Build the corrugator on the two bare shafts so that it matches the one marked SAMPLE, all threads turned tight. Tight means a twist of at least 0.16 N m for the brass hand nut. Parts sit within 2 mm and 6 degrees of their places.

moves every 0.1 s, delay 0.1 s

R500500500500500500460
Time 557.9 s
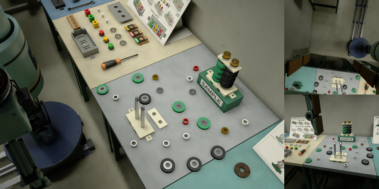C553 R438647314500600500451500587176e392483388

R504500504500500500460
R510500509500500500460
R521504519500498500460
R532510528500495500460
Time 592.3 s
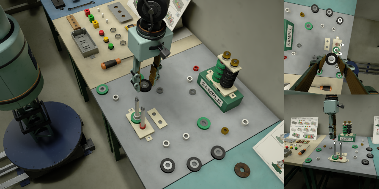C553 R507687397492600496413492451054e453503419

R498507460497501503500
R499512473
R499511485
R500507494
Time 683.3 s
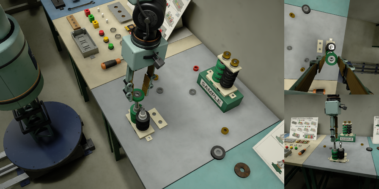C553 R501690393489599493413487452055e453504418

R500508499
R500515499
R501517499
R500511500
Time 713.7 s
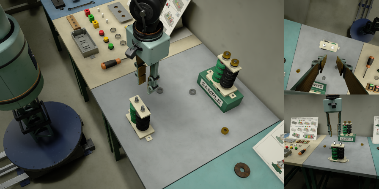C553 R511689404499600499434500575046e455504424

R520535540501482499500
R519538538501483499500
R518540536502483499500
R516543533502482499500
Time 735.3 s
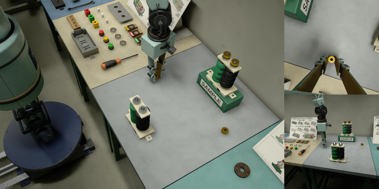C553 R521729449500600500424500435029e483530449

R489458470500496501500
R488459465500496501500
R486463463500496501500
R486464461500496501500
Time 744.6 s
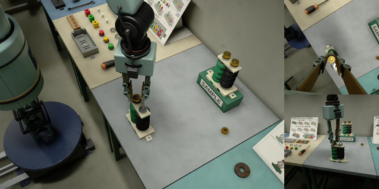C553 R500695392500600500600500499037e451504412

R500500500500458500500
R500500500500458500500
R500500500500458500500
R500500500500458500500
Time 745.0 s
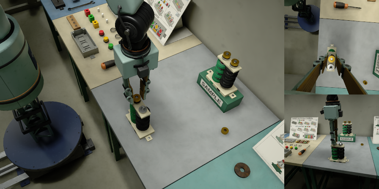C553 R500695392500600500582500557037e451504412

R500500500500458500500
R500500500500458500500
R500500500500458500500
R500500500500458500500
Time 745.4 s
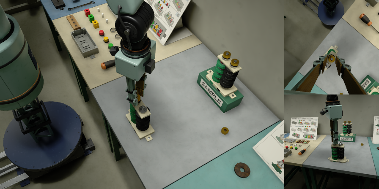C553 R500695392500600500535500594037e451504412

R500500500500458500500
R500499500500458500500
R500499500500458500500
R500500500500458500500
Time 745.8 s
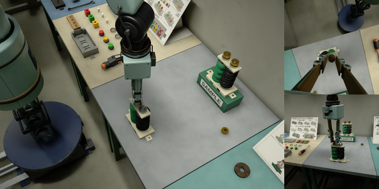C553 R500695392500600500475500597037e451504412

R500501500500458500500
R500500500500458500500
R500499500500457500500
R500499500500458500500
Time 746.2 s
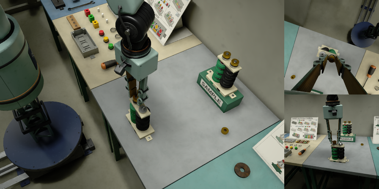C553 R500695392500600500424500565037e451504412

R500500500500458500500
R500500500500458500500
R500500500500458500500
R500500500500458500500
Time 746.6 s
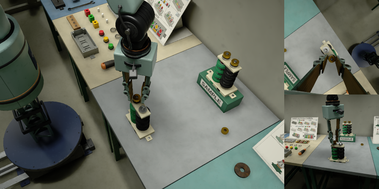C553 R500695392500600500400500509037e451504412

R499500500500458500500
R500500500500458500500
R500500500500458500500
R500500500500458500483
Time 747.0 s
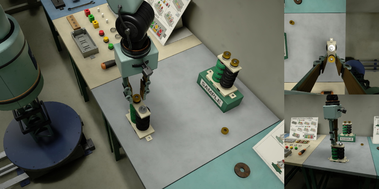C553 R500695392500600500413500451037e451504412

R500500500500467500500
R500500500500481500500
hold
hold
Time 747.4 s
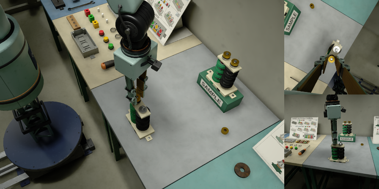C553 R500695392500600500439500421029e451504412

R500500500500500500500
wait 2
R500500500500517500500
R500500500500534500500
R500500500500542500500
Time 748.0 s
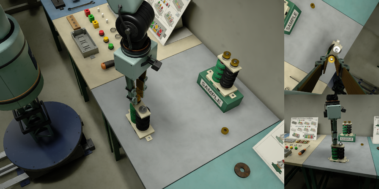C553 R500695392500600500428500431028e451504412

R500500500500542500500
R500500500500542500500
R500500500500543500500
R500500500500542500500
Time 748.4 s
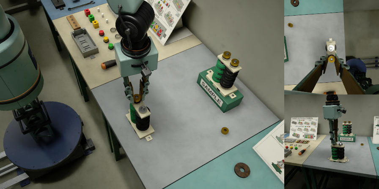C553 R500695392500600500401500485028e451504412

R500500500500542500500
R500500500500542500500
R500500500500542500500
R500500500500542500500
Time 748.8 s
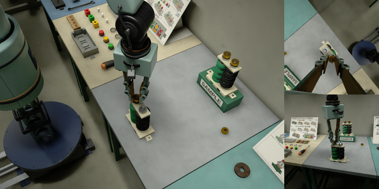C553 R499695392500600500410500545028e451504412

R500500500500543500500
R501500500500543500500
R501500500500542500500
R501500500500542500500
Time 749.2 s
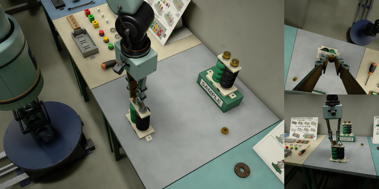C553 R499695392500600500453500588028e451504412

R501500500500542500500
R501500499500542500500
R501500499500542500500
R501500499500543499500
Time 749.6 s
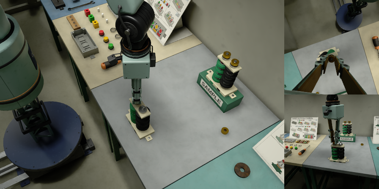C553 R499695392499600500512500599028e451504412

R501500500499542499500
R501500499500542500500
R501500499500542500500
R501500499500543500500
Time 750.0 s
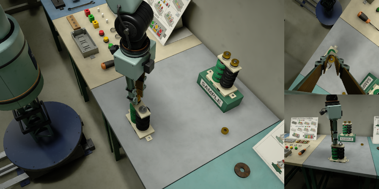C553 R499695392500600500567500575028e451505412

R500500499499542499500
R500500499500542500500
R501500499500542500500
R500500499500543500500
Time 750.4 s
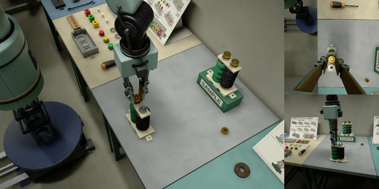C553 R500695392500600501597500523028e451505412

R500500499499542500500
R500500499500542500500
R500500499500542500500
R500500499500543500500
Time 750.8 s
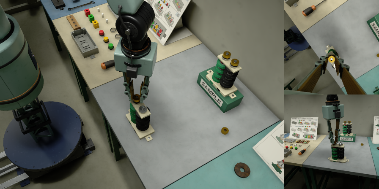C553 R500695392500600500593500463028e451505412

R500500499499542500500
R500500499499542500500
R500500499500542500500
R500500499500542499500
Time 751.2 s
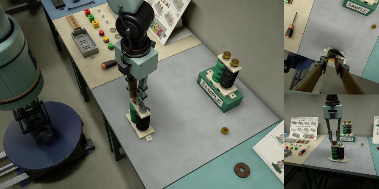C553 R500695392500600500554500416028e451505412

R500500499500542500500
R500500499500543500510
R500500499500533500509
R500500500499518500500
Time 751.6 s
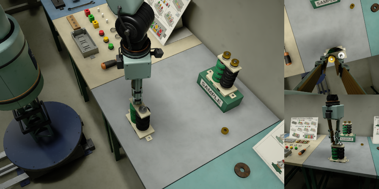C553 R500695392500600500497500400028e451505412

R500500499500507500500
R500500500500502500500
R500500500
hold
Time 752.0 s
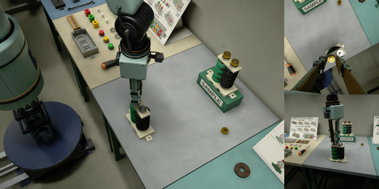C553 R499695391500600500487500401037e451505412

hold
hold
R500500500500483500500
R500500500500466500500
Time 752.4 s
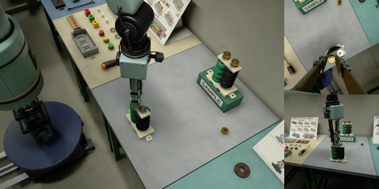C553 R500695392500600500488500401037e451505412

R500500500500458500500
R500500500500457500500
R500500500500457500500
R500500500500458500500
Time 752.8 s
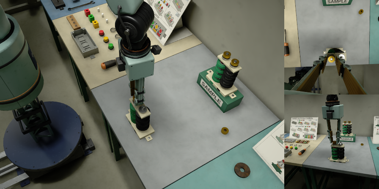C553 R500695392500600500547500412037e451504412

R500500500500458500500
R500500500500458500500
R500500500500458500500
R500500500500458500500
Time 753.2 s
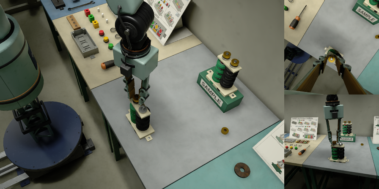C553 R500695392500600500589500455037e451504412

R500499500500458500500
R500499500500458500500
R500500500500458500500
R500501500500458500500
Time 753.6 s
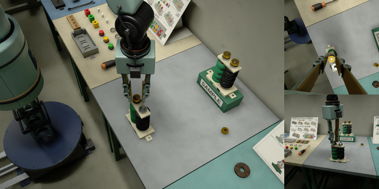C553 R500695392500600500599500514037e451504412

R500500500500458500500
R500499500500458500500
R500500500500458500500
R500500500500458500500
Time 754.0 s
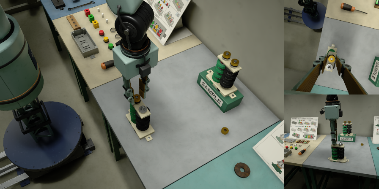C553 R500695392500600500573500568037e451504412

R500500500500458500500
R500500500500458500500
R500500500500457500500
R500500500500457500500
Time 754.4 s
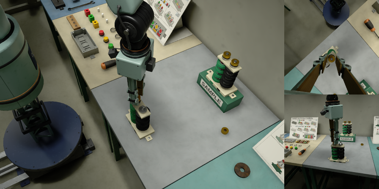C553 R500695392500600500521500598037e451504412

R500499500500458500500
R500500499500458500500
R500500500500458500500
R500500500500458500500
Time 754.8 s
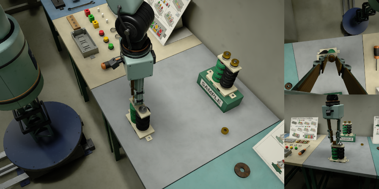C553 R500695392500600500460500592037e451504412

R500500500499458500500
R500500500500458500500
R500500500500458500500
R500500500500458500500
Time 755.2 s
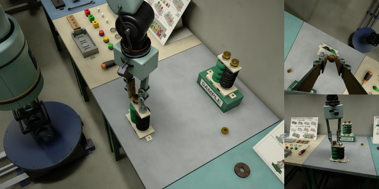C553 R500695392500600500415500552037e451504412

R500500500500458500500
R500500500500458500500
R500500500500458500500
R500500500500458500500
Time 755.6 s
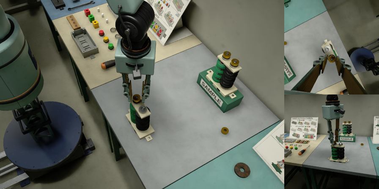C553 R500695392500600500400500494037e451504412

R500500500500458500500
R500500500500458500500
R500500500500458500483
R500499500500467500500
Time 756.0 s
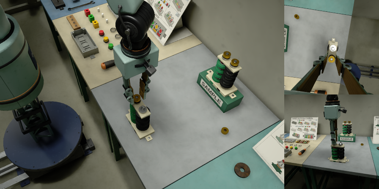C553 R500695392500600500422500438037e451504412

R500500500500482500500
R500500500500493500500
hold
hold
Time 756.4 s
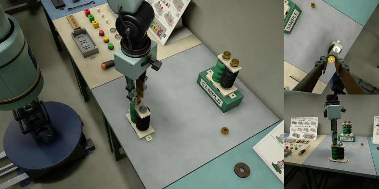C553 R500694392500600500440500420028e451504412

R500500500500501500491
hold
hold
R500500500500517500500
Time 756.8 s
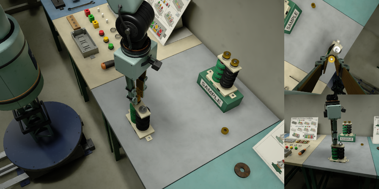C553 R500694392500600500439500421028e451504412

R500500500500534500500
R500500500500542500500
R500500500500542500500
R500500500500542500500
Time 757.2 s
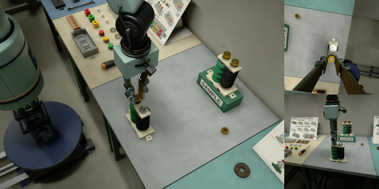C553 R500695392500600500407500463028e451504412

R500500500500542500500
R500500500500542500500
R500500500500542500500
R500500500500542500500
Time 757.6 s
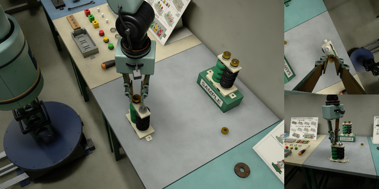C553 R500695392500600500403500523028e451504412

R500500500500543500500
R500500500500543500500
R500500500500542500500
R501500500500542500500
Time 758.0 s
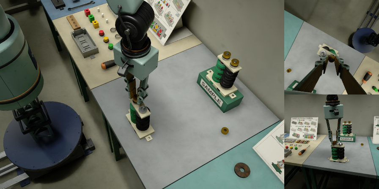C553 R499695392500600500434500575028e451504412

R501500500500542500500
R501500500500542500500
R501500500500542499500
R501500500500543500500
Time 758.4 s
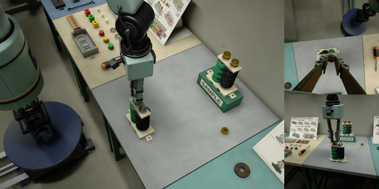C553 R499695392500600500488500599028e451504412

R501500499500543500500
R501500499500542500500
R501500499499542499500
R501500499499542500500
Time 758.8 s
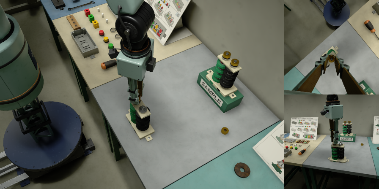C553 R499695392500600500548500588028e451504412

R501500499500542500500
R501500499500542500500
R501500499499542499500
R501500499499542500500
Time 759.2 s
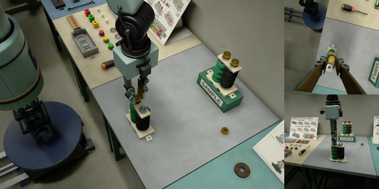C553 R499695392500600500590500544028e451504412

R500500499500543500500
R500500499500543500500
R500500499500542499500
R500500499499542500500
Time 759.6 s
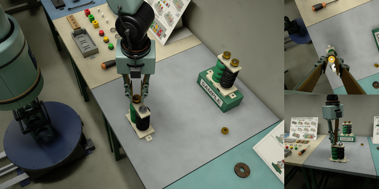C553 R500695392500600500599500485028e451504412

R500500499500542500500
R500500499500542500500
R500500499500542499500
R500500499499543500500
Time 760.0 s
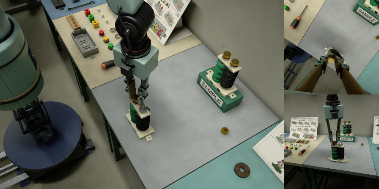C553 R500695392501600501572500431028e451504411

R500500499499543501500
R500500499500542500500
R500500499500542499500
R500500499500543500510
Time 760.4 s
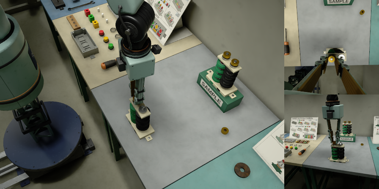C553 R500695392501600500520500402028e451504412

R500500499500533501509
R500500499500519500500
R500500501499507500500
hold
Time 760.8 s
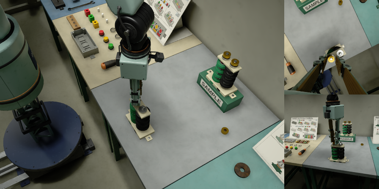C553 R500695392500600500487500401037e451504412

R500500500500500500500
hold
hold
hold
